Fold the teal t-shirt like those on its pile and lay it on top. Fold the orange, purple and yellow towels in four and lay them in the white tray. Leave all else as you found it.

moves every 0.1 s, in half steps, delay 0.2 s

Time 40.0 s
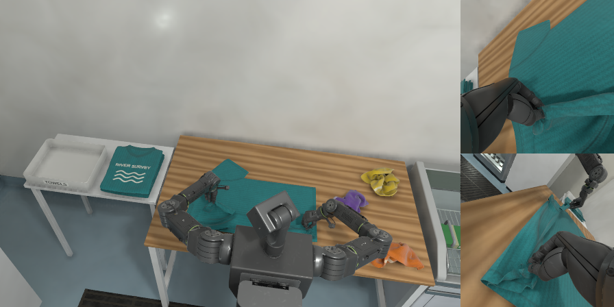C545 R609898516500600500401500514000t513530604i519541605m507541605r489538602l476540592e653825452 L492892550501593465502465407000t513468604i518457606m503459605r490461602l476460592e445828483

R499514508 L501532513
L500518506
hold
hold
hold
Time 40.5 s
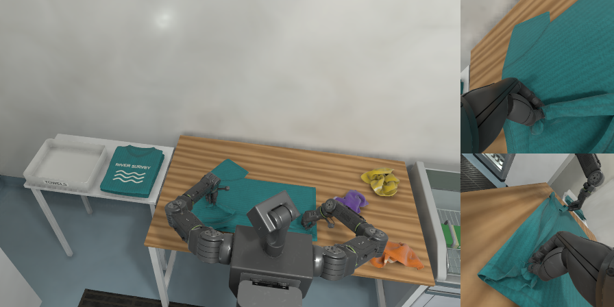C545 R610902519500600500401500514000t513530604i519541605m507541605r489538602l476540592e650827454 L493899554502593463503462407000t513468604i518457606m503459605r490461602l476460592e451831486

hold
hold
R498498499496500500500t503529486i497482491m497493496r500501501l500501500 L497502501502500501500t504471485i498518491m501508495r500499500l500499500
R497496501493500501500t501513496i499498499m497504500r499509502l497511502 L497500501t501487494i500503498m500494500r499492501l496490502
R497496503490500502500t500485502i501523503m498523502r498528503l497527502 L497498503t500515501i500476502m500478502r498471502l498476502
R497496503488500502500t500469501i500534501m499532501r500536501l501534499 L498498504502500501500t499531501i500466500m500463501r499465501l501467499
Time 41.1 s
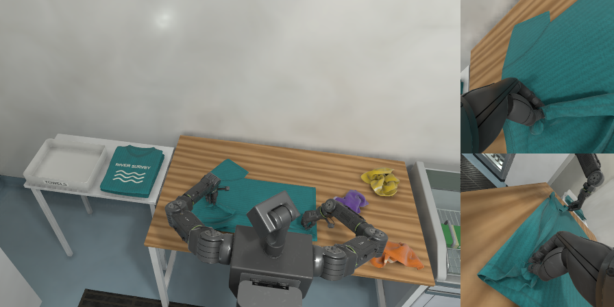C545 R610902519500600500401500514000t513531604i519541605m506542605r489538602l477540592e650827454 L493899554501593463503463407000t513468604i518457606m503459605r490461602l476460592e451831486

R498496504489500500500t500464500i499535499m500532500r501530498l503528496 L498498504504500500500t500537500i499467498m500469499r501470499l502473497
R497494503489500500500t500477498i498520497m500519498r502516497l503515496 L499498502t500524499i499482497
R498494504489500500500t500492499i499509498r501508498l501507497 L497498501t500509498r501492498l502491497
R497496501488500502500i500502499 L497498501503500499500t501501500i500499500
R497496501488500502500 L499498502t500499500
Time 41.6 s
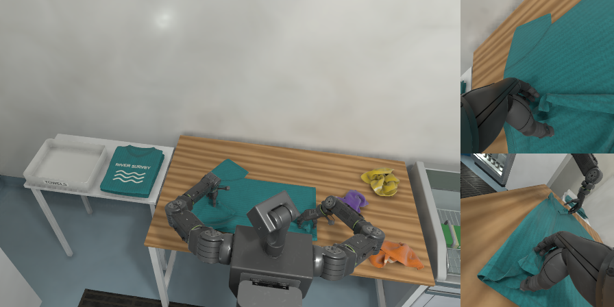C545 R610901519499600493401500514063t513500605i518577606m503576606r489575603l477575592e648827457 L493899555501594465503465406063t513499605i518423605m503423606r489425603l475425591e451831486

R497496503488500502500l500503499 L498498504504500500500l500499500
R498496504488500502500 Lt499500500
R498496504488500502500 L497498503
R499496502489500500500 L497498501502500501500
R497494501489500500500 L499498502504500500500
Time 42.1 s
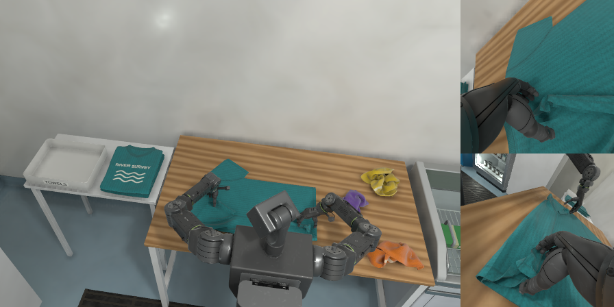C545 R610900520497599484401500514066t513500605i518579605m504578605r489579602l477579590e645828460 L493898556501594467503467406065t513499604i518421605m503422605r489421602l477420590e451831486

R497494503489500500500 L499498502
R497496501488500502500 L499498502
R496498500
L497500501
hold
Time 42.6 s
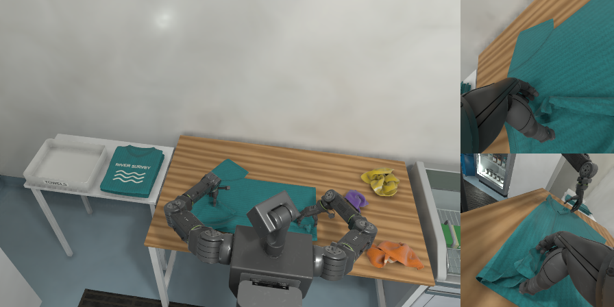C545 R610899521497597477401500514066t513500605i518579605m504578605r489579602l477580590e642828464 L493897556501595469503469405066t513500604i518422605m503422605r489421602l477420590e450831485

hold
hold
R492498488505500498500 L502500496513506499500
R486498477512500496500e533492473 L505500493527510498500
R481498468515500495500 L509498489538516496500
R476496464517500496500 L510498487541518495500e469504476
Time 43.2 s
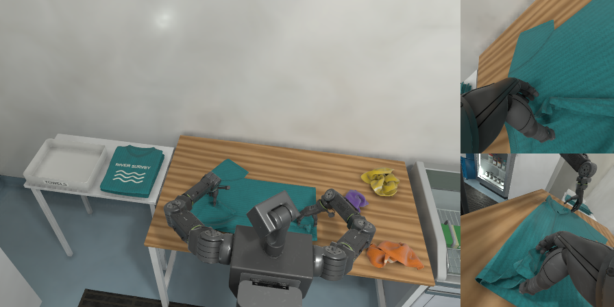C545 R609899521496597475401500514066t513500605i518579605m504578605r489579602l477580590e641828464 L493897557501596470502470405066t513500604i518422605m503422605r489421602l477420590e450831485

R474496463518500499500 L512498486541518495500
R474496463518500499500 L512498488542518494500
R476496464518500499500 L514500488542518494500
R476496464518500499500 L512500488542518494500
R476496464519500497500 L512500488541518495500
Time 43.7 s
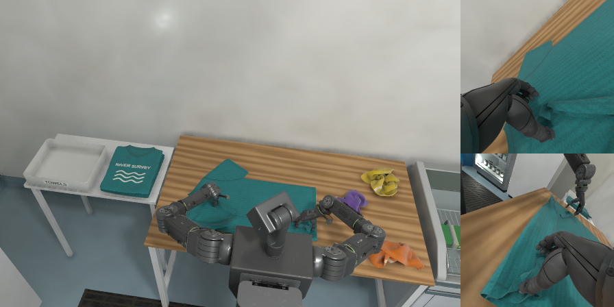C545 R606898515499599487401500514066t513500605i518579605m504578605r489579602l477580590e649826456 L496896555501600498491498400066t512500604i518422605m503422605r489421602l477420590e442831478

R477498467516500498500 L509500489539518495500
R481506477512500498500 L507508494529512497500
R489516489 L504516500
R494522498 L502522505
R497526503 L501526507
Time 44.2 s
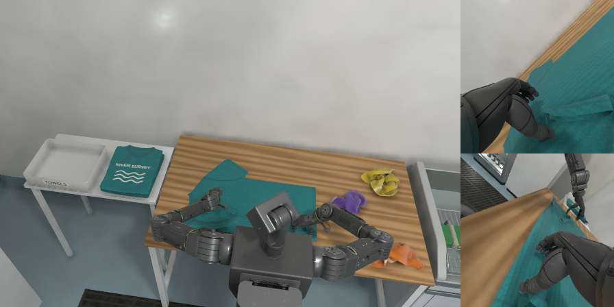C545 R602898509500600499401500514066t513500605i518579605m504578605r489579602l477580590e654825450 L498896554506597524479525405066t512500604i518422605m503422605r489421602l477420590e437836471

R497526503 L501526507
R498524506 L501524507
R499516513 L501518513
R500508520 L504510521
R500504526 L504506526
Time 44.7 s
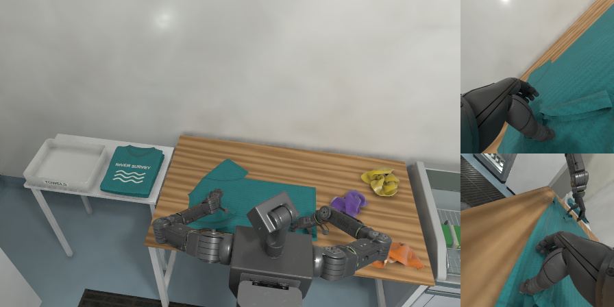C545 R602903510500600500401500514066t513500605i518579605m504578605r489579602l477580590e653827450 L499900556506596527478528406066t512500604i518422605m503422605r489421602l477420590e440839471

R501502529e489502515 L506502528
R502500531 L506502528
R502498531 L506502528
R503500529 L504502528
R501500529 L506502528
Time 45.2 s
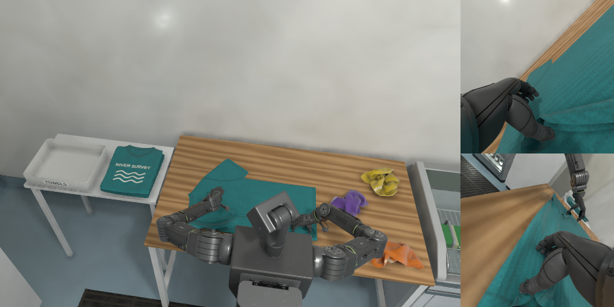C545 R602904515500600500401500514066t513500605i518579605m504578605r489579602l477580590e650828454 L501901561506596527479528406066t512500604i518422605m503422605r489421602l477420590e444840474

R501500529 L504502528e533494531
R503500529 L506502528e533494529
R502500531 L505502530
R502500531 L505502530
R500500530 L505502530
